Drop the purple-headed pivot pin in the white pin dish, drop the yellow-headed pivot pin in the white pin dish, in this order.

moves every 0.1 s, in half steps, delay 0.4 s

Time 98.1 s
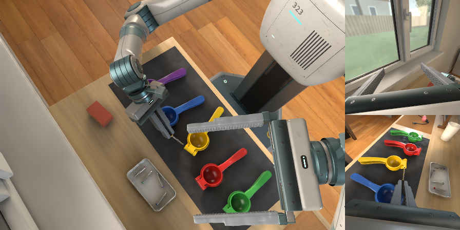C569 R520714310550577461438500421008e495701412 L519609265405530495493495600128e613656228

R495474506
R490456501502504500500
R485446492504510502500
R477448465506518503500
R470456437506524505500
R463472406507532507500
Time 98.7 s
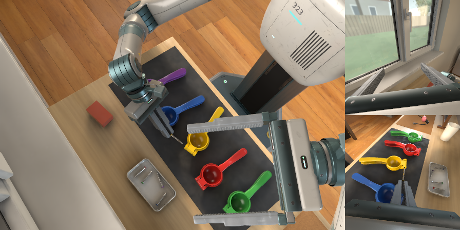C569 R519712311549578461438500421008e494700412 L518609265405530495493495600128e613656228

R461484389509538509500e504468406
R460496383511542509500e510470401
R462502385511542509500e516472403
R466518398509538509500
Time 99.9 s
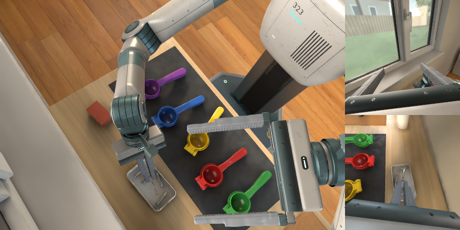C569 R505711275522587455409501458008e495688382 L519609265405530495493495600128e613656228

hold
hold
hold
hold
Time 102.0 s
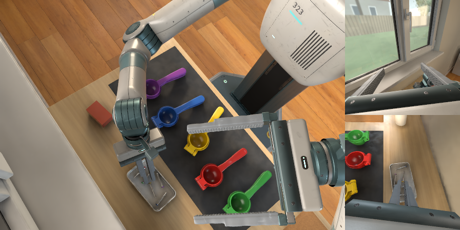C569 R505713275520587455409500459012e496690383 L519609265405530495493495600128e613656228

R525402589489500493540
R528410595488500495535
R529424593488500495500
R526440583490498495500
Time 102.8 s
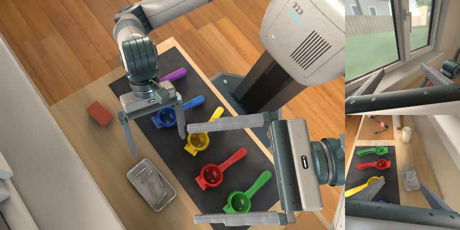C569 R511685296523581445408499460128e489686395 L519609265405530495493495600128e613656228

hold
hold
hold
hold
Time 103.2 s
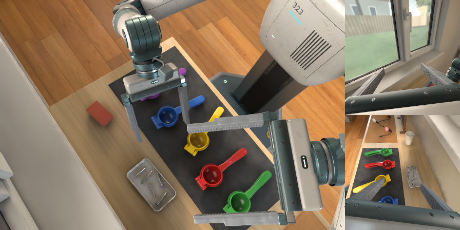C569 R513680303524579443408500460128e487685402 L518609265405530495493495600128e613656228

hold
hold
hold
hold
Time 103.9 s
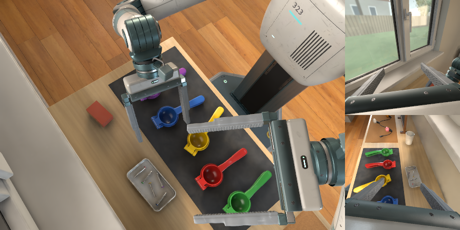C569 R513680303525579444409500459128e487685402 L518609265405530495493495600128e613656228

done
